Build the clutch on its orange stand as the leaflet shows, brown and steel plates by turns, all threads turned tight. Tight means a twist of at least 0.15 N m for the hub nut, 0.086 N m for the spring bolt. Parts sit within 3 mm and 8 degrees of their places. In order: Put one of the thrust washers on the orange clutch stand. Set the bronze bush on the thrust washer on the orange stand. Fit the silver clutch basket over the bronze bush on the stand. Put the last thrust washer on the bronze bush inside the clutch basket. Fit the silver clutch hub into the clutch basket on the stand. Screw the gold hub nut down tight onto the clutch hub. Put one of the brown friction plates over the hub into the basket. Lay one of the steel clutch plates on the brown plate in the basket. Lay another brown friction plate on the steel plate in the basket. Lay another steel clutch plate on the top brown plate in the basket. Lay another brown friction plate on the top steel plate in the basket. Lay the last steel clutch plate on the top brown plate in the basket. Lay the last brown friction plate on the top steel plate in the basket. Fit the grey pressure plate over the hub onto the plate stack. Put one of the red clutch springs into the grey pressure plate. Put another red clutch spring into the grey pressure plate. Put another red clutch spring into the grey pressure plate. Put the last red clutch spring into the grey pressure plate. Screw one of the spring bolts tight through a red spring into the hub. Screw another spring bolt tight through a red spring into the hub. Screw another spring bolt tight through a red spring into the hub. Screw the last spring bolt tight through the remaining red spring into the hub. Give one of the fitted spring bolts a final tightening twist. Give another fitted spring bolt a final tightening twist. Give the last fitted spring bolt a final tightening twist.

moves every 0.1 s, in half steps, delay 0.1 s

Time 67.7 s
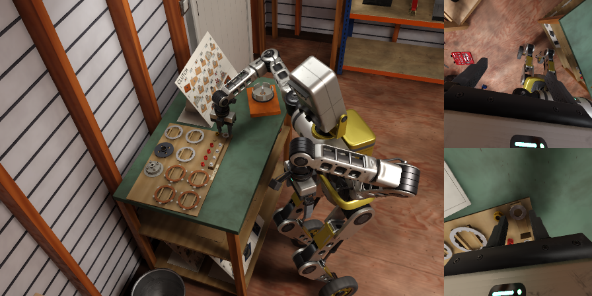C548 R465871602499600500593501463041e524799640 L529766429500600500469500595110e595739423

R501524502
R500518500
R500510500
hold
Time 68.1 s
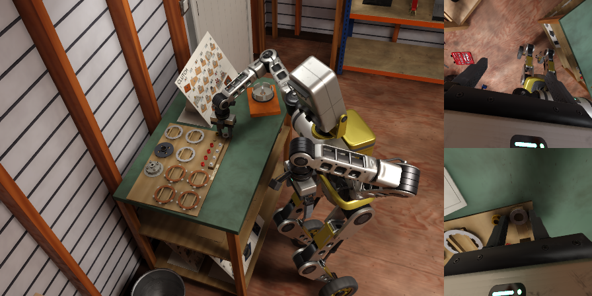C548 R465875602499600500594501466041e523799640 L529766429500600500469500595110e595739423

hold
hold
R500500500500498500460
hold
hold
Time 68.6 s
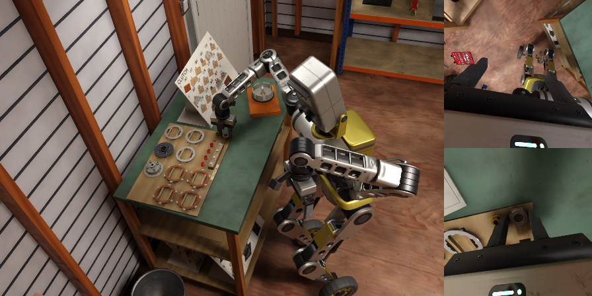C548 R465875602499600500594501467033e523799640 L529766429500600500469500595110e595739423

hold
R500490500
R500474500
R506456506
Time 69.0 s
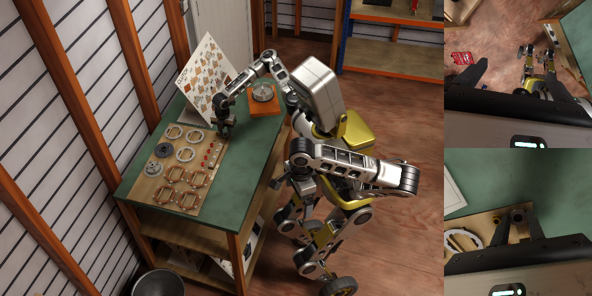C548 R465873602499600500594501467033e524799640 L529766429500600500469500595110e595739423

R517442518
R533440536e556498514
R551448556
R562458571
